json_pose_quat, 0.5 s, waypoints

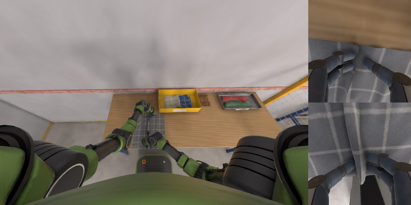R 263 51 16, 0 -3 -100, 2 -100 3, 19, tips 0 -17 143, 12 20 146, -12 19 145. L 537 41 15, 0 3 -100, 4 -100 -3, 14, tips 0 15 143, 12 -16 145, -12 -17 145. Base. Head 0 58. Camera 101 0 978, 53 0 -85, 0 -100 0
{"right": {"position": [0.263, 0.051, 0.016], "rotation": [0.014, 1.000, 0.012, 0.002], "gripper": 0.019, "thumb": [0.000, -0.017, 0.143], "index": [0.012, 0.020, 0.146], "middle": [-0.012, 0.019, 0.145]}, "left": {"position": [0.537, 0.041, 0.015], "rotation": [0.016, -1.000, -0.020, -0.002], "gripper": 0.014, "thumb": [0.000, 0.015, 0.143], "index": [0.012, -0.016, 0.145], "middle": [-0.012, -0.017, 0.145]}, "base": [0.000, 0.000, 0.000], "head": [-0.001, 1.014]}

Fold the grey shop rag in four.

{"right": {"position": [0.263, 0.050, 0.014], "rotation": [0.017, 1.000, 0.013, 0.001], "gripper": 0.033, "thumb": [0.000, -0.026, 0.146], "index": [0.012, 0.024, 0.147], "middle": [-0.012, 0.025, 0.147]}, "left": {"position": [0.536, 0.041, 0.014], "rotation": [0.016, -1.000, -0.020, 0.000], "gripper": 0.033, "thumb": [0.000, 0.027, 0.146], "index": [0.012, -0.025, 0.147], "middle": [-0.012, -0.025, 0.147]}, "base": [0.000, 0.000, 0.001]}
